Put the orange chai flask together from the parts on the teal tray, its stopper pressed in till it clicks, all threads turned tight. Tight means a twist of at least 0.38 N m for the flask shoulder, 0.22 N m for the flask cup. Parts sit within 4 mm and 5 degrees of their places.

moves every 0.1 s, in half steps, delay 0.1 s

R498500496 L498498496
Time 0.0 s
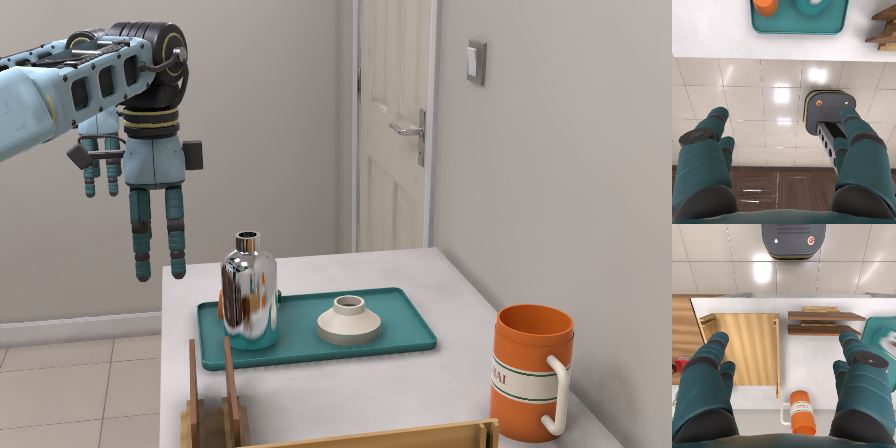C518 R448579467500600500480500598112t519434631i519566631m481566631r481434631e415536398 L398590585500600500520500402112t519566631i519434631m481434631r481566631e324556588

B503502496
B512506484
B523512468
B534518454
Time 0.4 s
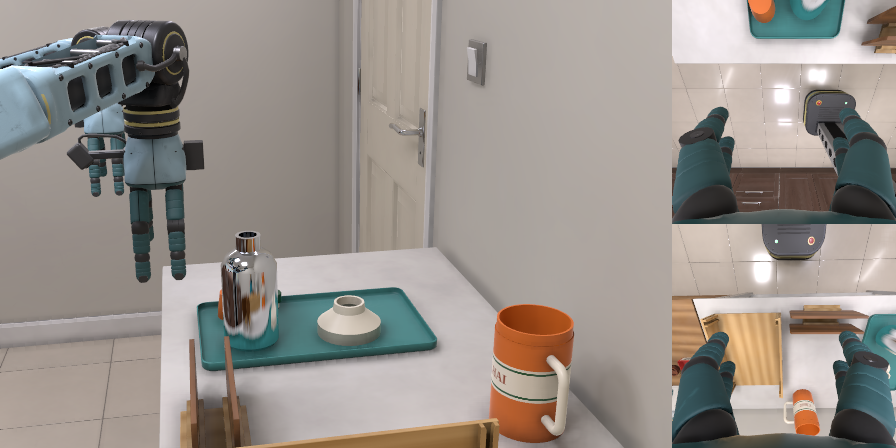C518 R449578465500600500483500598112t519434631i519566631m481566631r481434631e416536398 L403589584500600500517500402112t519566631i519434631m481434631r481566631e328556589

R510504503 B544523442
B551526434
L503500499 B554527429
B554526428
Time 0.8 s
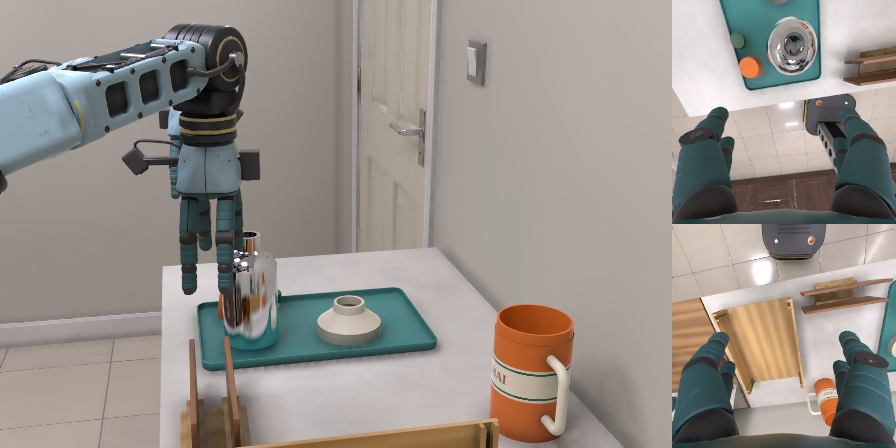C518 R467579456500600500500500600112t519434631i519566631m481566631r481434631e421536396 L443590582500600500500500400112t519566631i519434631m481434631r481566631e365556599

B551525431
B546522439
B538519450
B527514463
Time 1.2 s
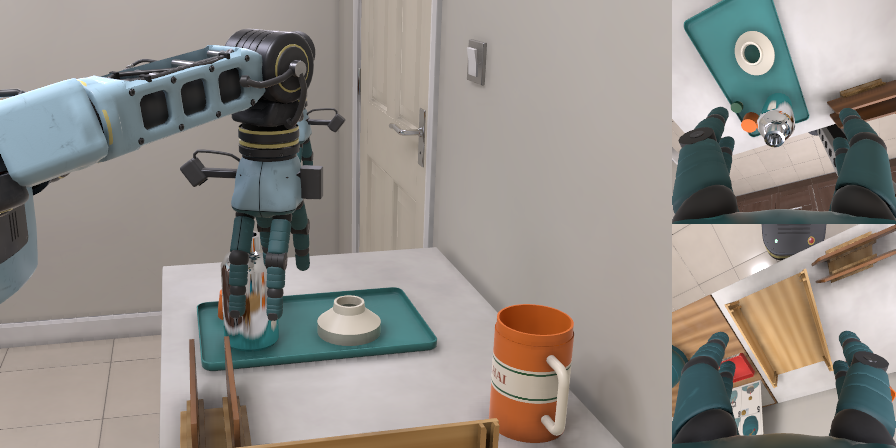C518 R482579443499600500517500599112t519434631i519566631m481566631r481434631e425536391 L479590572499600500483500402112t519566631i519434631m481434631r481566631e411556602

R491496499 B515509478
hold
hold
hold
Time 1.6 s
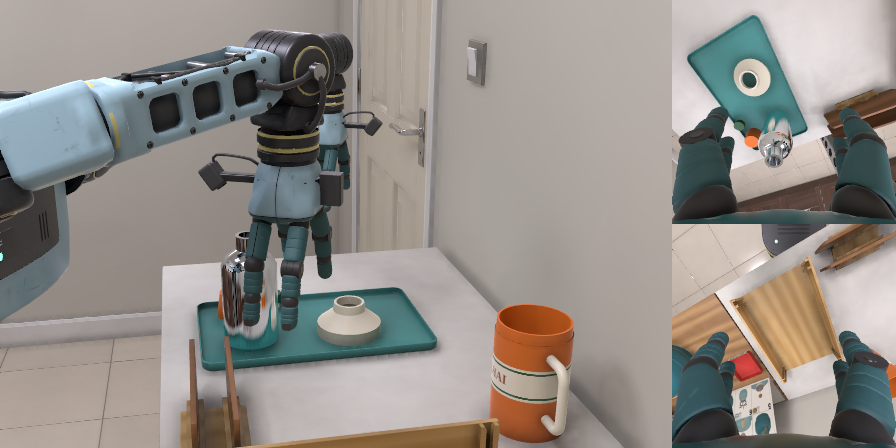C518 R487579437499600500524500597112t519434631i519566631m481566631r481434631e427536389 L494590565499600500475500403112t519566631i519434631m481434631r481566631e428556601

hold
hold
hold
hold
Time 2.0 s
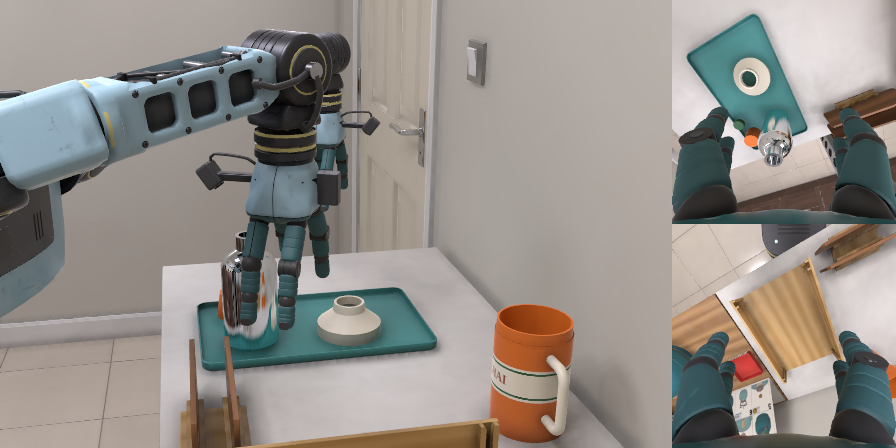C518 R486579438499600500524500597112t519434631i519566631m481566631r481434631e427536390 L493590566500600500476500403112t519566631i519434631m481434631r481566631e428556600

hold
hold
Lt500504498i500496498m500496498r500504498
Lt500513493i500487493m500487493r500513493
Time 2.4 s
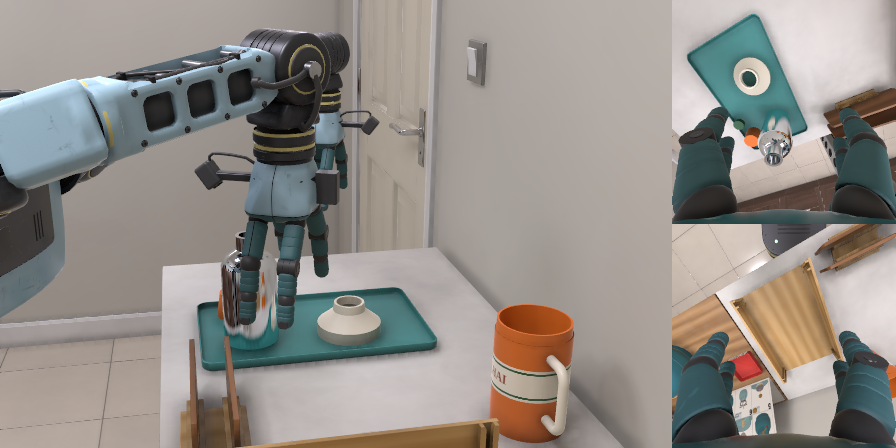C518 R486579438500600500524500597112t519434631i519566631m481566631r481434631e427536390 L493590566500600500476500403112t519566631i519434631m481434631r481566631e428556600

Lt500522487i500478487m500478487r500522487
Lt500523484i500476484m500476484r500524484
hold
hold
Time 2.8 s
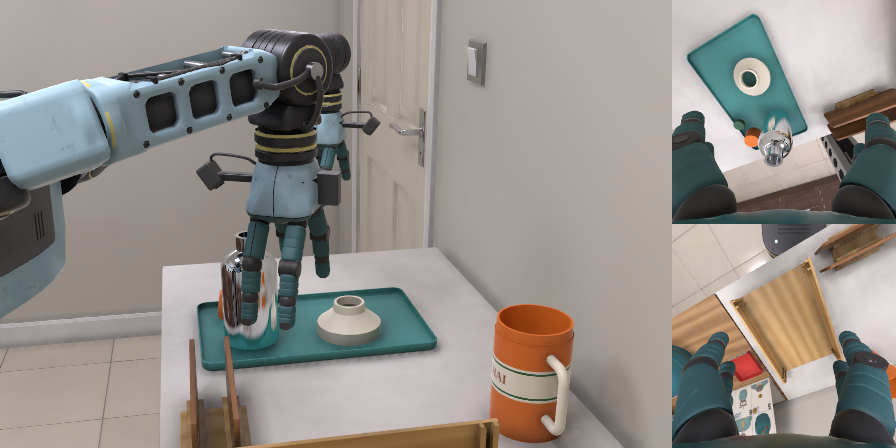C518 R486579438500600500524500597112t519434631i519566631m481566631r481434631e427536390 L493590566500600500476500403112t519590617i519412618m481412618r481588618e428556600

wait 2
Li500499499m500499499r500501499
L498500499500502500500
L502500501503508499500
L507504504508516498500
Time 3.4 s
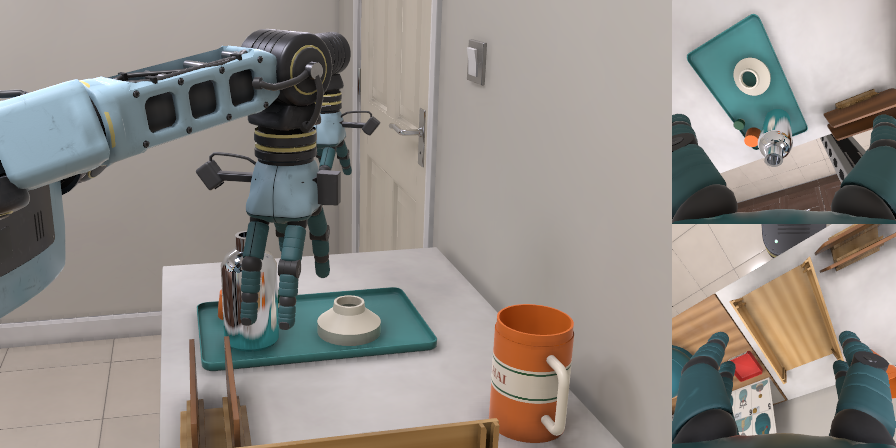C518 R486579438500600500524500597112t519434631i519566631m481566631r481434631e427536390 L493590566500600500475500403112t519591615i519406613m481406613r481594613e428556600

L514506508514526496500
L521508512519538495500
L528510516524550495500
L536512518528562496500
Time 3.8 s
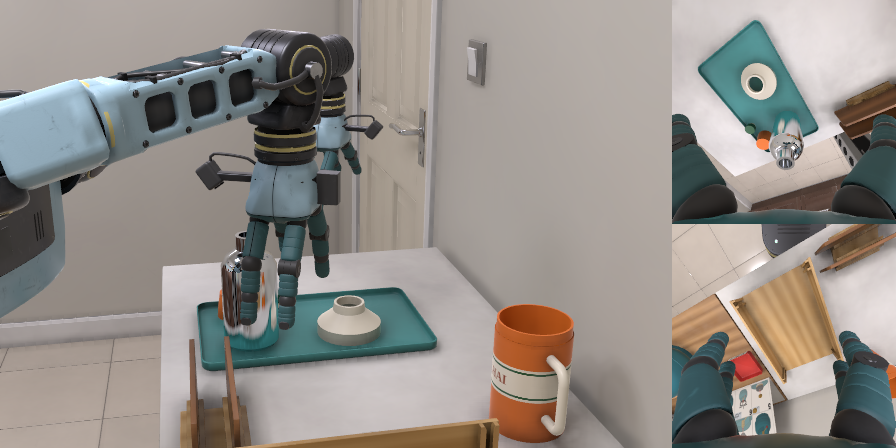C518 R486579438500600500524500597112t519434631i519566631m481566631r481434631e427536390 L495591567501600505465505406112t519591615i519406613m481406613r481594613e429554600

L541514522536574498500
L548514521541584501500
L553514520547594507500
L559512518555604513500
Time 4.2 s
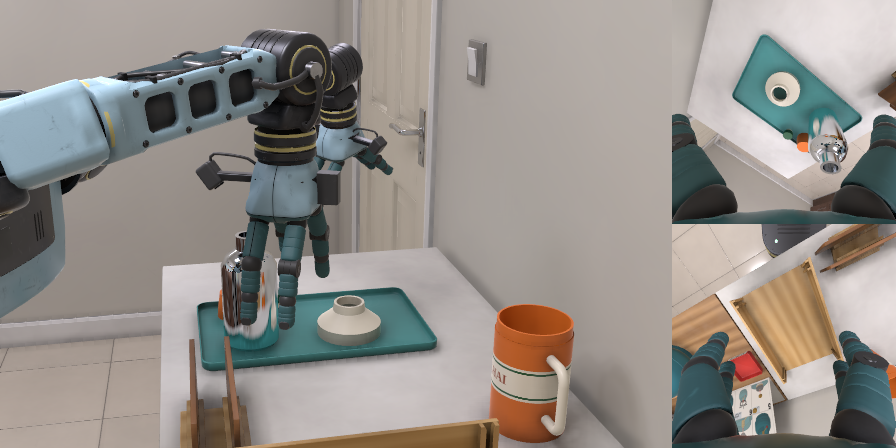C518 R486579438500600500524500597112t519434631i519566631m481566631r481434631e427536390 L503594572508597524429522434112t519591615i519406613m481406613r481594613e433551597

L565510512562614520500e539486472
L570510506567620528500e544490468
L574510497574624536500e546494465
L577510487581628543500e548496461
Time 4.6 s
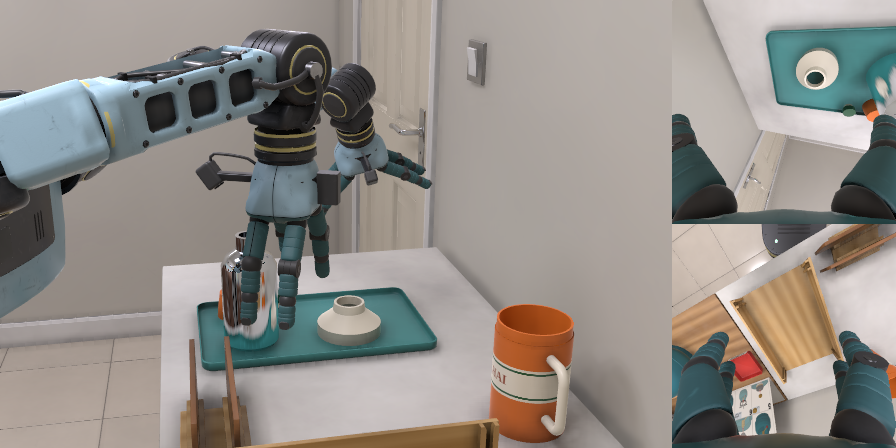C518 R486579438500600500524500597112t519434631i519566631m481566631r481434631e427536390 L515596575521586546403524500112t519591615i519406613m481406613r481594613e440548593

L578510474589630550500e550500458
L577512459597630557500e553504452
L576516445603628562500e553508450
L574522430609624564500e551516449
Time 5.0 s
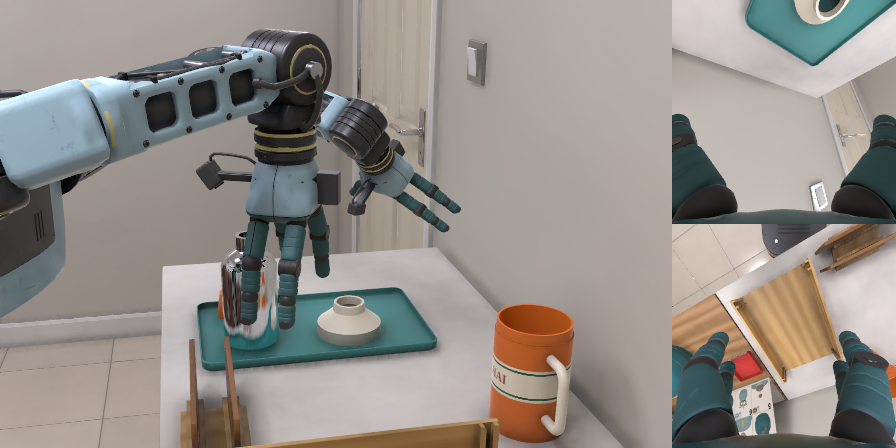C518 R486579438500600500524500597112t519434631i519566631m481566631r481434631e427536390 L527598573538570561424486564112t519591615i519406613m481406613r481594613e448548586

L568526415613620564500e549522448
L562532402619616563500e546530448
L552538391622610560500e545536447
L541544383623604556500e538538451
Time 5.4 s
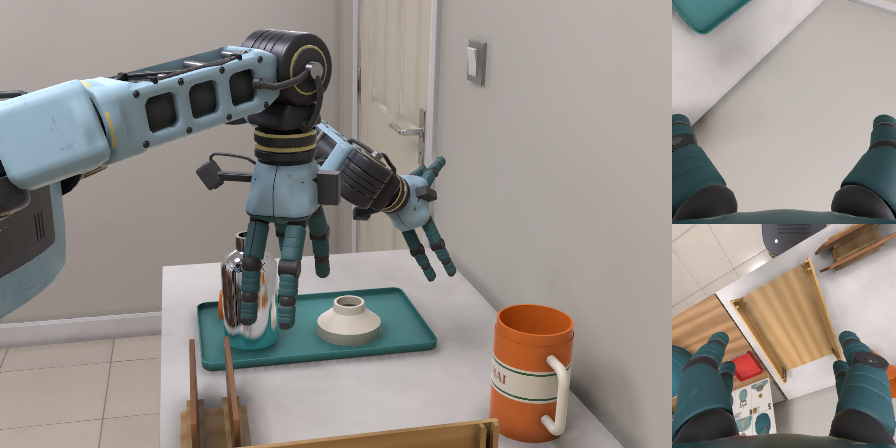C518 R486579438500600500524500597112t519434631i519566631m481566631r481434631e427536390 L542602559564546561505418556112t519591615i519406613m481406613r481594613e456551577

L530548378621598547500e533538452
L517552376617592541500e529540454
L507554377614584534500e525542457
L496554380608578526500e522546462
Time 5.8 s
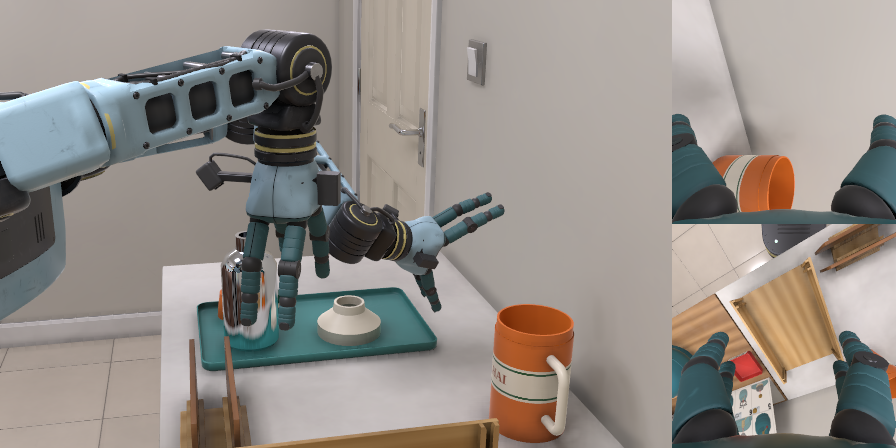C518 R486579438500600500524500597112t519434631i519566631m481566631r481434631e427537390 L549609541582532547544411484112t519591615i519406613m481406613r481594613e462557569

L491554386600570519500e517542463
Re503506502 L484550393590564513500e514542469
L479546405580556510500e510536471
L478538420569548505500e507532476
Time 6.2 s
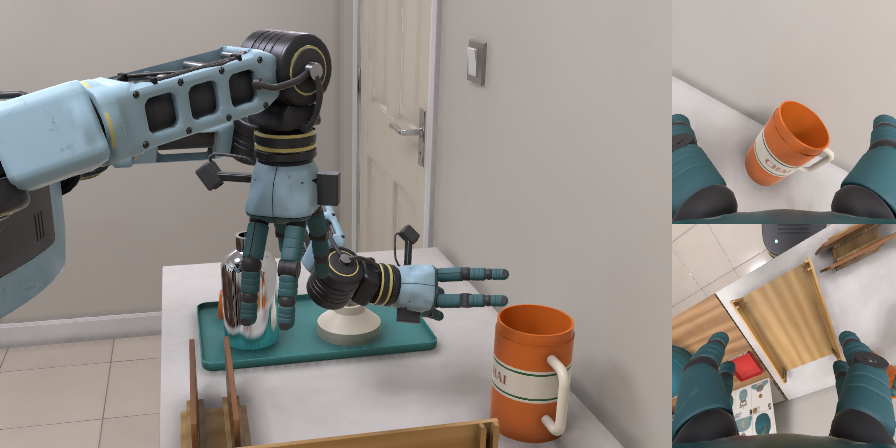C518 R486579438500600500524500597112t519434631i519566631m481566631r481434631e427536390 L549619518595523522530457415112t519591615i519406613m481406613r481594613e466564562

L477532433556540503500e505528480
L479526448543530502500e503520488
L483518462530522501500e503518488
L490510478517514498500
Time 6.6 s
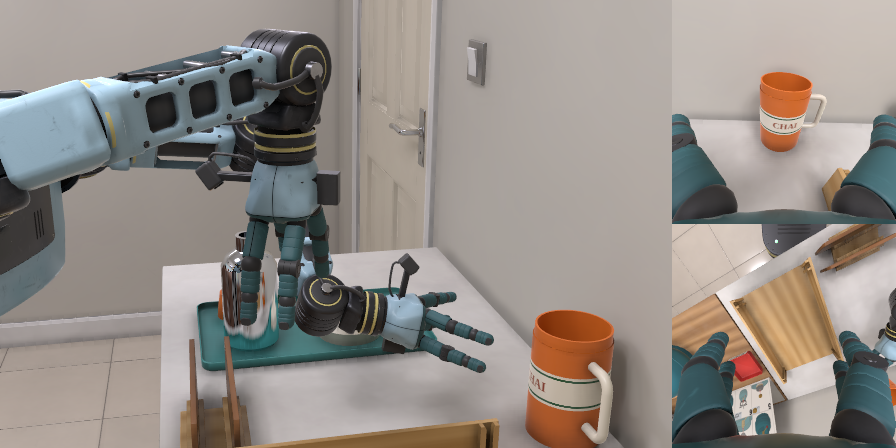C518 R486579438500600500524500597112t519434631i519566631m481566631r481434631e427536390 L546625505598521506508492401112t519591615i519406613m481406613r481594613e467569559

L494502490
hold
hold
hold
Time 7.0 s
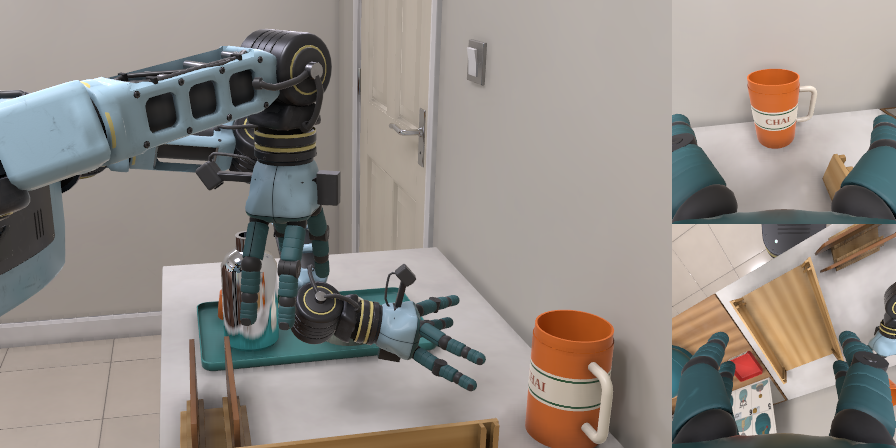C518 R486579438500600500524500597112t519434631i519566631m481566631r481434631e427536390 L545627502598520502502500400112t519591615i519406613m481406613r481594613e467570558

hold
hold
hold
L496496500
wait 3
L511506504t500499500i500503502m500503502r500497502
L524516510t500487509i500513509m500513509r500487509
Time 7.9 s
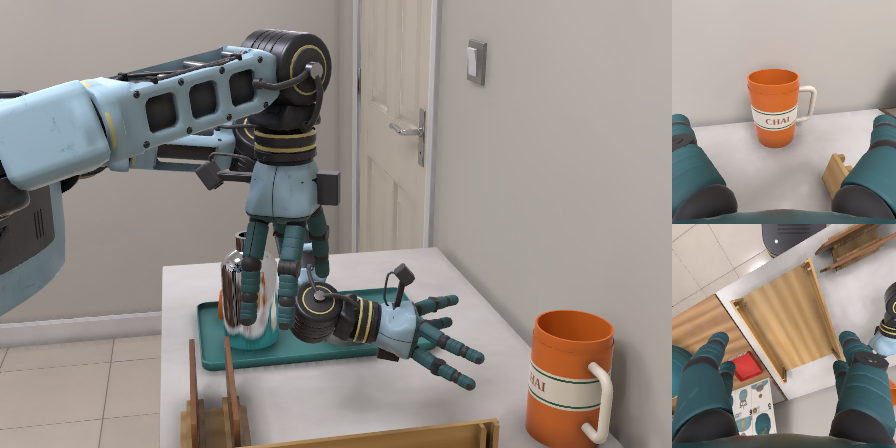C518 R486579438500600500524500597112t519434631i519566631m481566631r481434631e427536390 L545626502598520502502500400112t519591615i519406613m481406613r481594613e467570558

L539524513t500487509i500513509m500513509r500487509
L544528516502502501500t500488507i500513508m500513508r500487508
L548530517t500492505i500511507m500511507r500489507
L551532520t500494504i500510506m500510506r500490506
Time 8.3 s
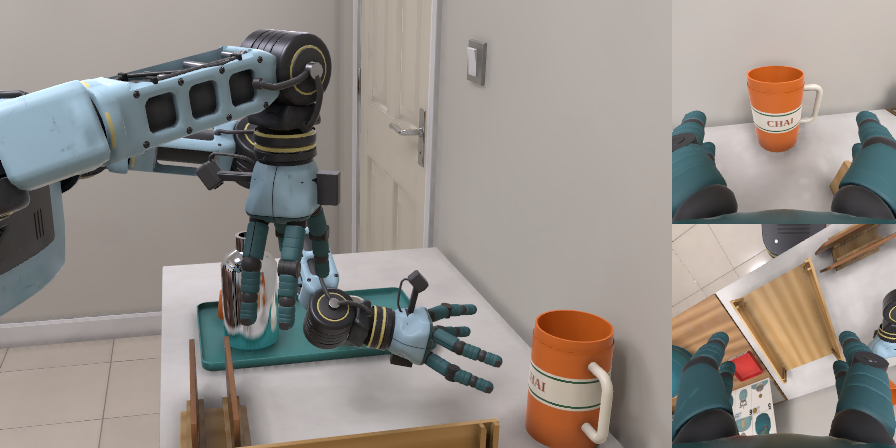C518 R486579438500600500524500597112t519434631i519566631m481566631r481434631e427536390 L550630504598520502502500400112t519580623i519416621m481416621r481584621e467572556

L553530517500502500500t500493504i500504502m500504502r500496502
L554528515t500486505i500516506m500516506r500484506
L556524512t500500499i500502502m500502502r500498502
L558524508499502502500t500504498
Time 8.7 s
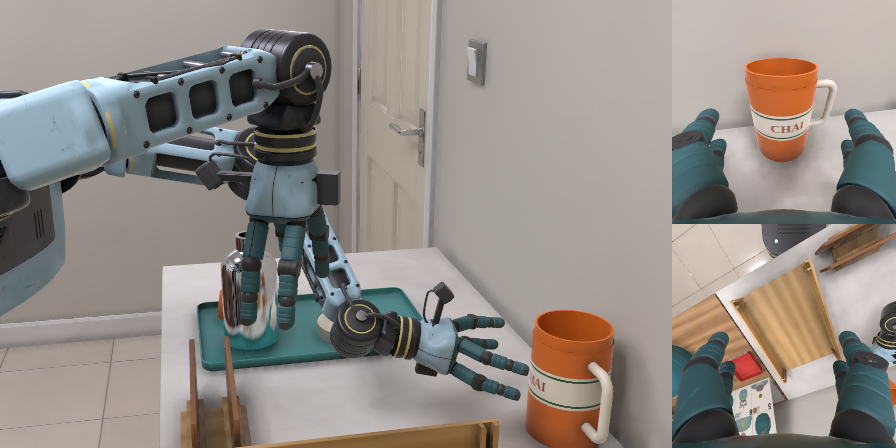C518 R486579438500600500524500597112t519434631i519566631m481566631r481434631e427536390 L560636508598520501501500400112t519568630i519428627m481428627r481572627e468576552

L560518505
L559514502i500498499m500498499r500502499
L554510499500502500500
L548508498
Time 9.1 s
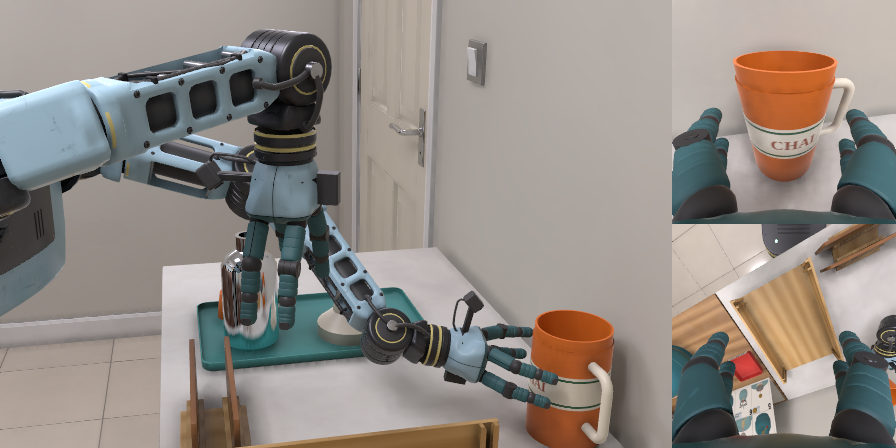C518 R486579438500600500524500597112t519434631i519566631m481566631r481434631e427536390 L570640509598521500500500400112t519571628i519428628m481428628r481572628e468582545

L538506499
L528504500e484540440
L514500499e489528456
L504498500e494516475
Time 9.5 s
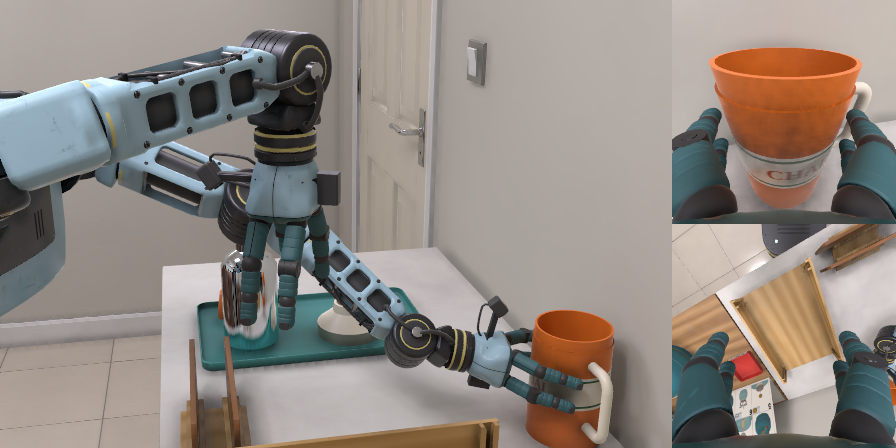C518 R486579437500600500524500597112t519434631i519566631m481566631r481434631e427536390 L579641509598521499499500400112t519572628i519428628m481428628r481572628e466588534

hold
Lt500496502i500506503m500506503r500494503
L496496500
Lt500496503
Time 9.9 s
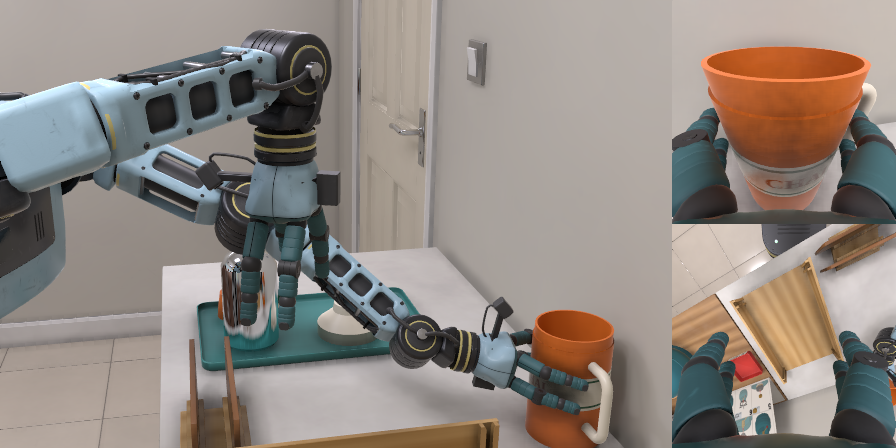C518 R486579437500600500524500597112t519434631i519566631m481566631r481434631e427536390 L581642509598521499499500400112t519571628i519429628m481429628r481571628e465590532

Lt500497502i500505501m500505501r500495501
Lt500496501i500504501m500504501r500496501
Lt500494500i500506500m500506500r500494500
Lt500495500i500501500m500505500r500494500
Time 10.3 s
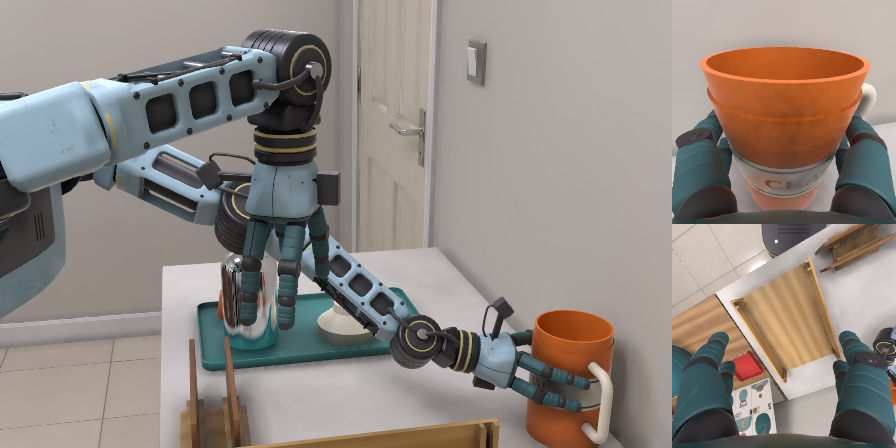C518 R486579437500600500524500597112t519434631i519566631m481566631r481434631e427536390 L581642509598521499499500400112t519566631i519435631m481436631r481564631e465590532

Lt500501500m500505500r500497500
Lt500489503i500518504m500516504r500484504
Lt500476504i500538504m500534504r500466504
Lt500466503i500551500m500549500r500451500
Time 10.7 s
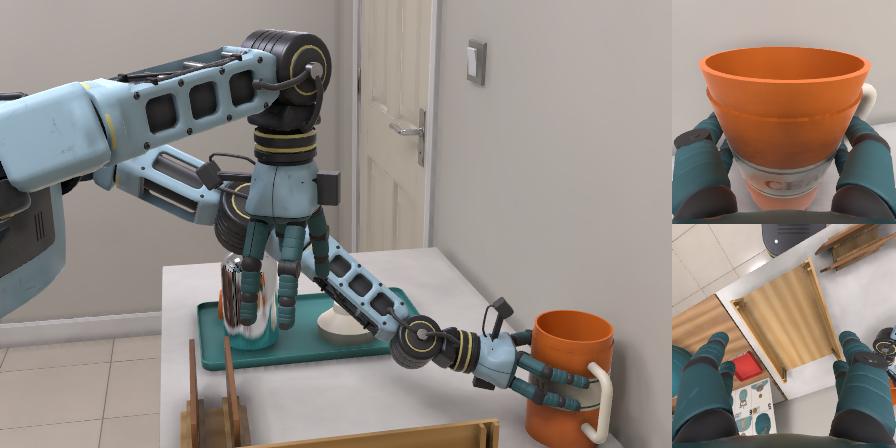C518 R486579437500600500524500597112t519434631i519566631m481566631r481434631e427536390 L581642509598521499499500400109t519562631i519438631m481439631r481561631e465590532

Lr500451500
Lm500549500
Li500549500
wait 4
L494496503
L492494502
hold
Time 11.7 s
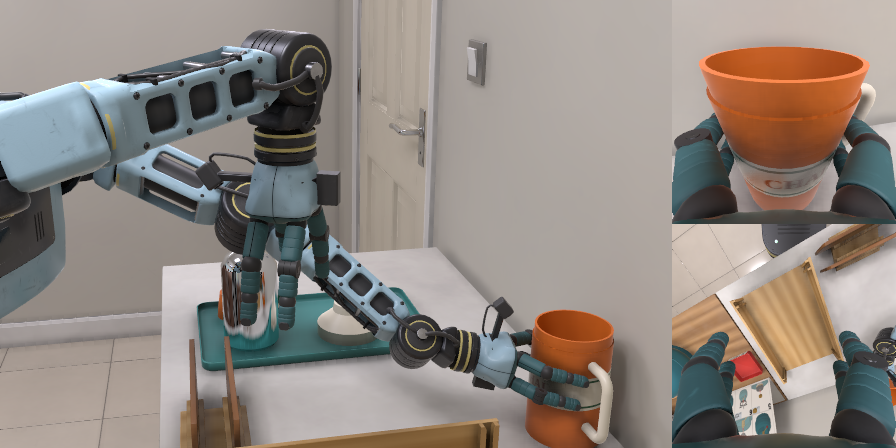C518 R486579437500600500524500597112t519434631i519566631m481566631r481434631e427536390 L581642509598521499499500400106t519561631i519439631m481440631r481560631e465590532

hold
hold
hold
Rt500512500i500488500m500488500r500512500 L496480500
L496464500
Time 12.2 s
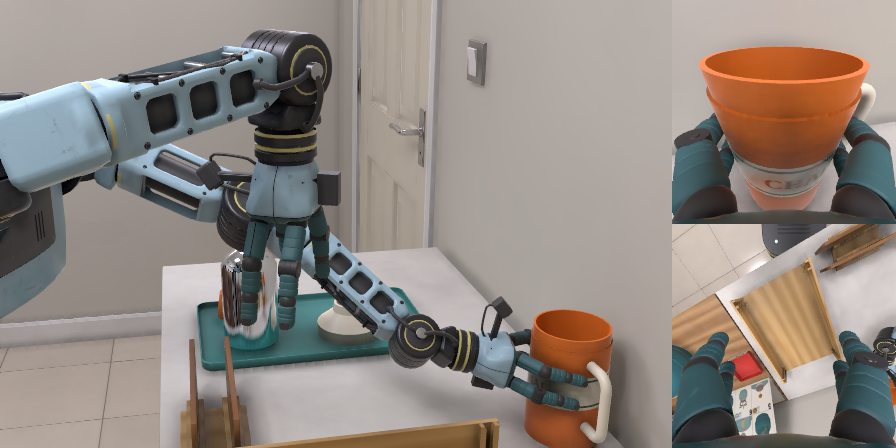C518 R486579437500600500524500597112t519435631i519565631m481565631r481435631e427536390 L580642509598521499499500400106t519561631i519439631m481440631r481560631e466589533

Rt500511500i500489500m500489500r500511500 L497440501500504500500
Rt500510499i500490499m500490499r500510499 L495422501500508500500
Rt500511500i500490500m500490500r500510500 L495398501500512500500
Rt500511500i500489500m500489500r500511500 L491380499498516499500
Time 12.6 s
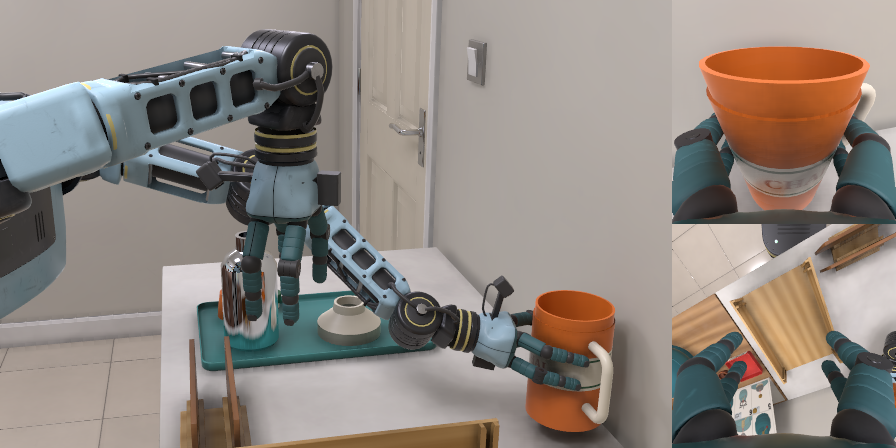C518 R486579437500600500524500597083t519451631i519550631m481550631r481450631e427536390 L580632509598521497497500400106t519560631i519439631m481440631r481560632e468581540

Rt500512500i500489500m500489500r500511500 L484370495498518499500
Rt500511500i500489500m500489500r500511500 L474370489498522499500
Rt500505500i500489500m500489500r500511500 L456376481501524498500
Rt500505500i500495500m500495500r500505500 L440386472501526498500
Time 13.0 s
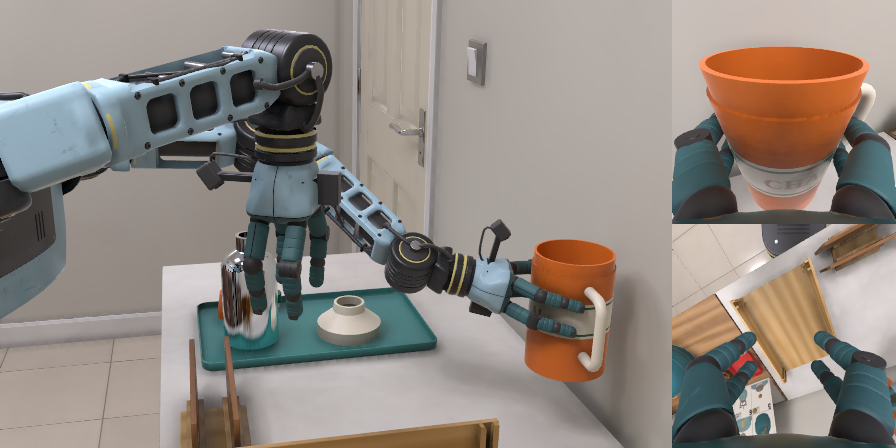C518 R486579438500600500524500597056t519465631i519538631m481538631r481462631e427536390 L577611508597521487486500401106t519560631i519439631m481440631r481560632e469566554

Ri500495500m500495500r500505500 L422404463500526500500
Rt500508498i500491498m500491498r500509498 L408422455498528499500
Rt500501500i500499500m500499500r500501500 L396444448498528499500
Ri500501500m500501500r500499500 L389462444500528500500
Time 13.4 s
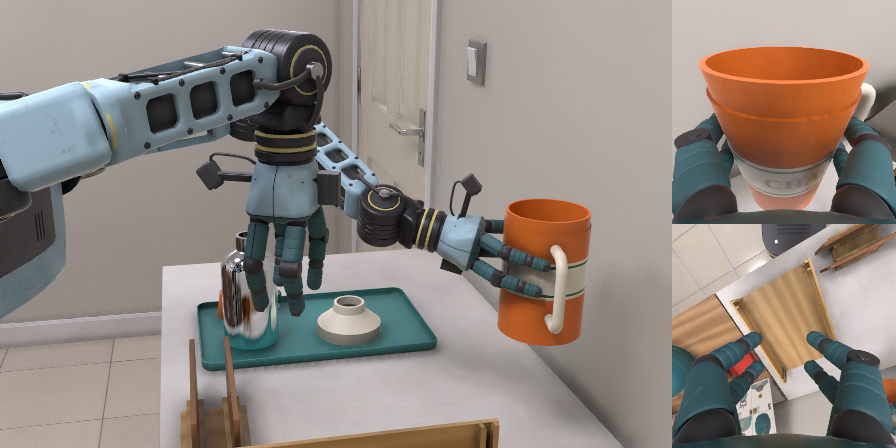C518 R486579438500600500524500597042t519471630i519530631m481530631r481470631e427536390 L564596501594521472471500404106t519560631i519439631m481440631r481560632e464554566

Ri500502500m500502500r500498500 L386476442500526500500
Ri500501500 L383486443500526500500e478484529
L383494443498524499500
L387498443500522500500
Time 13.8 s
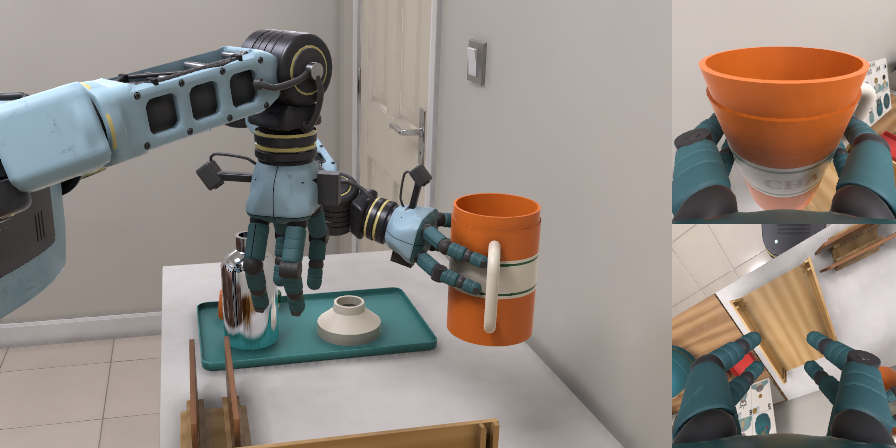C518 R486579438500600500524500597046t519469631i519531631m481531631r481469631e427537390 L544592491588521458457500410106t519560631i519439631m481440631r481560632e459550574

L398498449500518500500
L412496456500514500500
L432498465500510500500
L451498473
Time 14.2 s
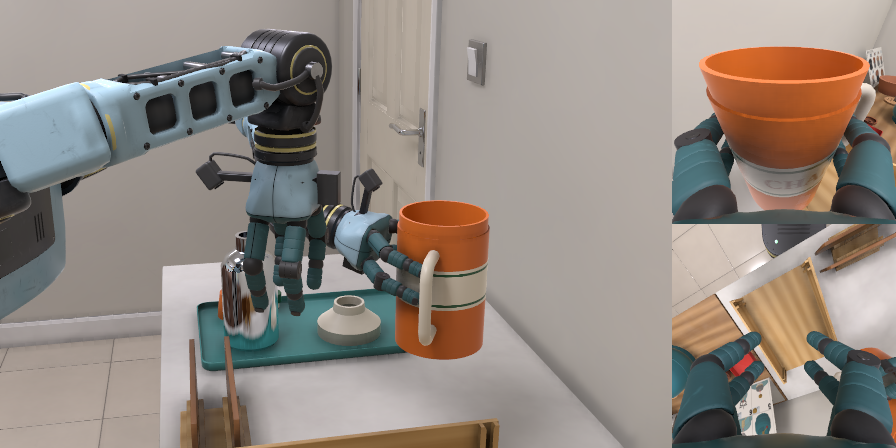C518 R486579438500600500524500597046t519469631i519532631m481531631r481469631e427537390 L528592483584521450449500414106t519560631i519439631m481440631r481560632e457549576

L470498485500504500500
hold
hold
hold
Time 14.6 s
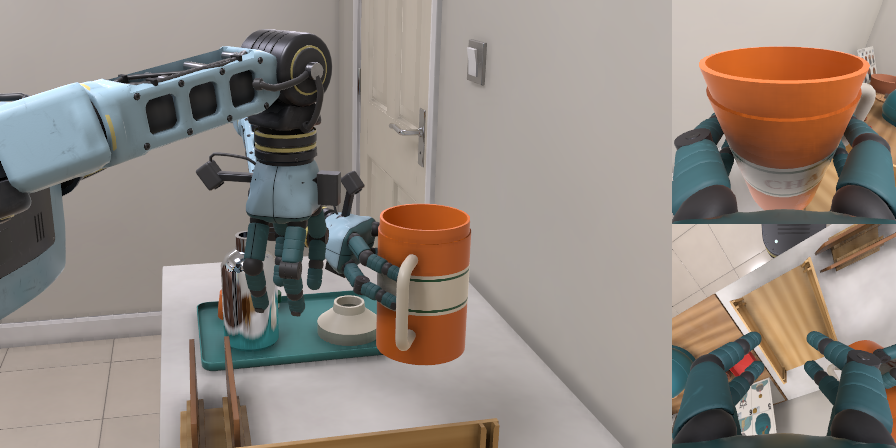C518 R486579438500600500524500597046t519469631i519532631m481531631r481469631e427537390 L523592480583521448447500415106t519560631i519439631m481440631r481560632e457549576

hold
hold
hold
R494498499 L499500497
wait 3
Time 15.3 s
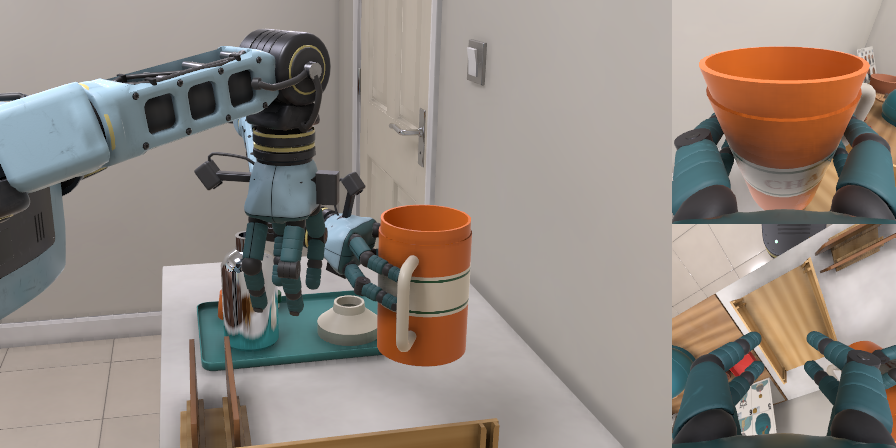C518 R486579438500600500524500597046t519469631i519532631m481531631r481469631e427537390 L523592480583521448447500415106t519560631i519439631m481440631r481560632e457549576

hold
B499503502
B496511507
B492522515
L497496510498500499500 B487533523
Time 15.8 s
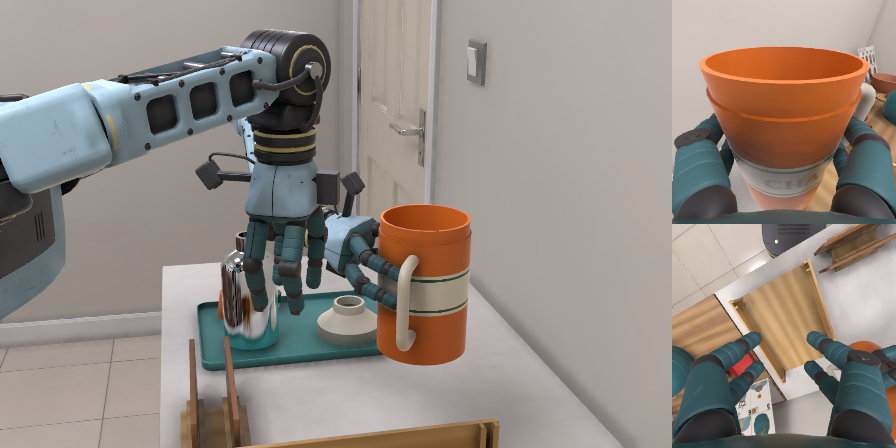C518 R486579439500600500524500597046t519469631i519532631m481531631r481469631e428537392 L523592482583522449447500415106t519560631i519439631m481440631r481560632e456549578

R496496514 B482544531
L496498511 B479552536
B477557540
B475560542
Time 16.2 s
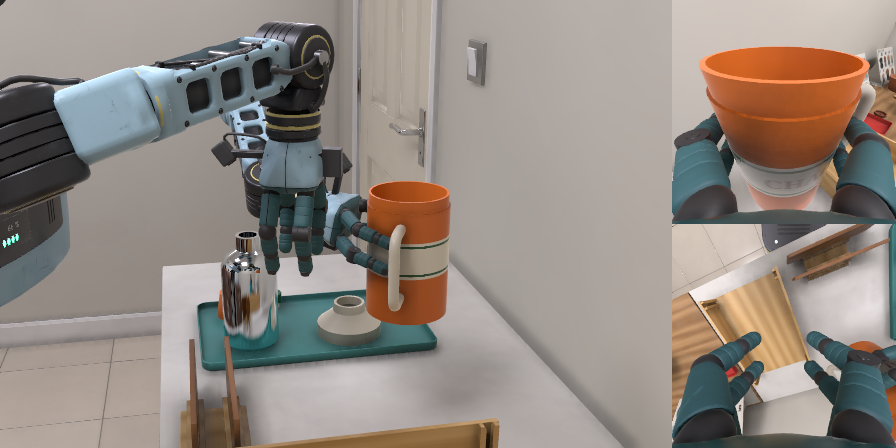C518 R486579468500600500515500599046t519469631i519532631m481531631r481469631e432537416 L520592514587521456455500411106t519560631i519439631m481440631r481560632e445549604

B474561542
B475559541
B478554538
B481548534
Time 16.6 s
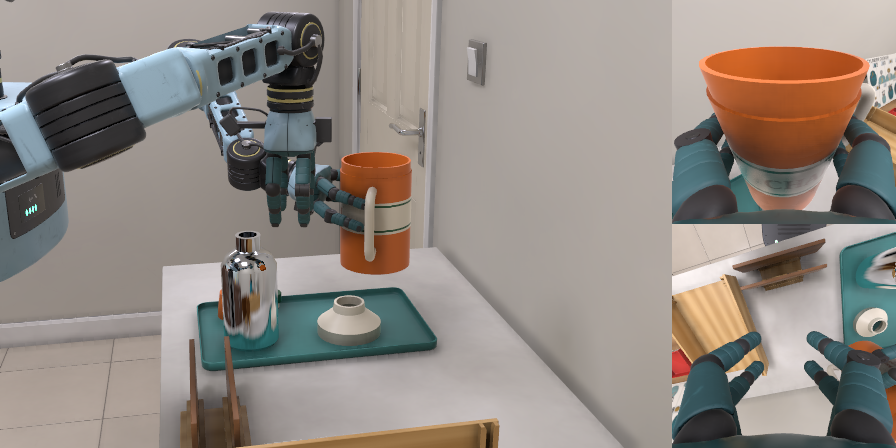C518 R483579510500600500503500600046t519469631i519532631m481531631r481469631e436537450 L510592560592521467466500406106t519560631i519439631m481440631r481560632e425549639

B484540528
B488530520
B493518512
B498508506
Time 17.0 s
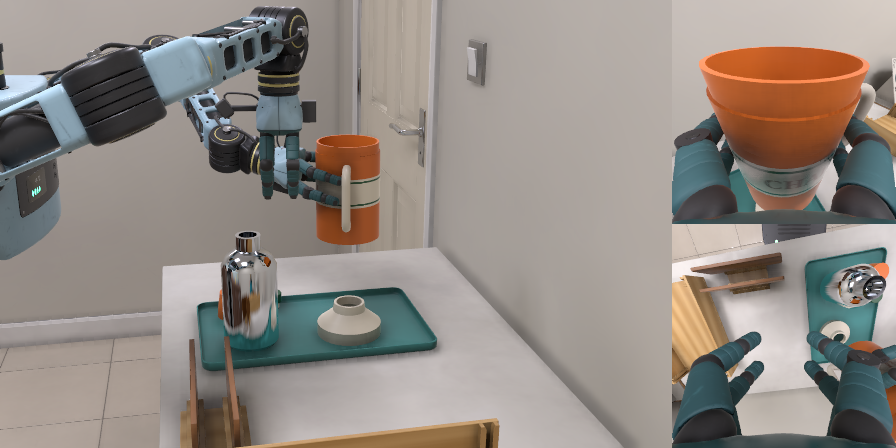C518 R477579538500600499495501600046t519469631i519532631m481531631r481469631e435537474 L501592590594521474474500403106t519560631i519439631m481440631r481560632e410549661

B499508506
B499516511
B498528518
B498540526
